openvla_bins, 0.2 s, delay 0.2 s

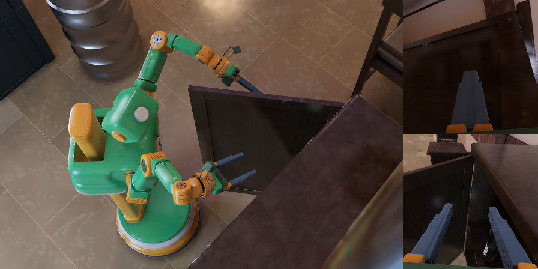R 131 90 1617, 82 -32 48, 53 76 -39, 56. L 199 -141 1871, 82 58 0, 7 -10 -99, 0. Camera 2712, -8 -41 -91

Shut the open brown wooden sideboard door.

127 126 129 128 128 128 177 129 154 116 126 129 128 1
